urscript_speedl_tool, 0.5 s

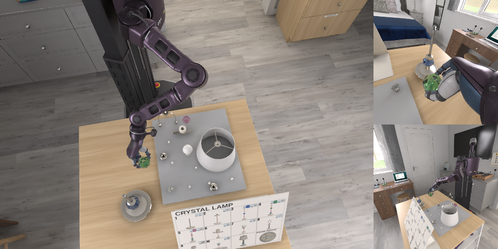R -207 1080 337, 34 89 -31, -69 1 -73, 27, tips 12 12 104, 12 65 105, 5 38 52, -8 34 48, -18 34 43. Base. Camera 1248, -3 91 42, 100 3 0

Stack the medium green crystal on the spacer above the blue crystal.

speedl(in_tool([0.144, 0.149, -0.095, -0.23, 0.00, 0.44]), a=5)
rq_move(218)
set_thumb([0.000, 0.000, 0.000])
set_index([0.000, 0.000, 0.000])
set_middle([0.000, 0.000, 0.000])
set_ring([-0.001, 0.004, -0.004])
set_little([0.000, 0.002, -0.002])
set_base([0.000, 0.000, 0.000])
